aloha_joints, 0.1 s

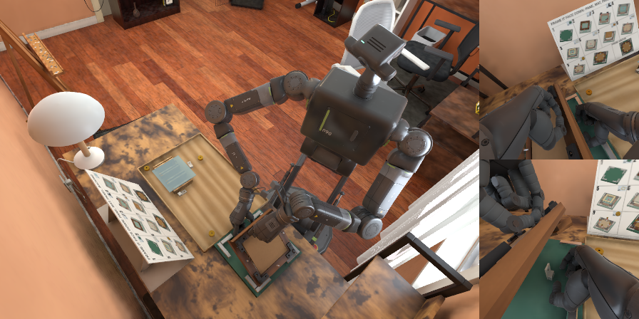R joints 49 49 -91 108 -3 -42 130, 454 -109 26, 19 59 -78, 96 -28 1, 15, tips 17 26 106, 17 68 108, 6 44 74, -10 40 66, -21 39 61. L joints 38 5 -46 100 21 -81 45, 468 -81 143, -7 -29 -95, -97 25 0, 0, tips 18 -38 107, 19 -52 108, 6 -45 63, -10 -43 56, -22 -42 51. Torso joints 321. Base. Camera 893 35 1145, -53 -27 -81, -56 82 8
[0.668, 0.085, -0.804, 1.743, 0.360, -1.418, 0.788, 0.00, 0.018, -0.038, 0.107, 0.019, -0.052, 0.108, 0.006, -0.045, 0.063, -0.010, -0.043, 0.056, -0.022, -0.042, 0.051, 0.859, 0.847, -1.581, 1.886, -0.054, -0.734, 2.264, 0.15, 0.017, 0.026, 0.106, 0.017, 0.068, 0.108, 0.006, 0.044, 0.074, -0.010, 0.040, 0.066, -0.021, 0.039, 0.061, 0.321, 0.000, 0.000, 0.000]

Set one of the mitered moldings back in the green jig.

[0.668, 0.087, -0.802, 1.743, 0.362, -1.418, 0.786, 0.00, 0.019, -0.050, 0.101, 0.022, -0.038, 0.096, 0.006, -0.045, 0.063, -0.011, -0.042, 0.056, -0.021, -0.041, 0.052, 0.878, 0.910, -1.604, 1.916, -0.063, -0.700, 2.285, 0.16, 0.017, 0.026, 0.106, 0.017, 0.068, 0.108, 0.006, 0.044, 0.074, -0.010, 0.040, 0.065, -0.021, 0.038, 0.060, 0.321, 0.000, 0.000, 0.000]
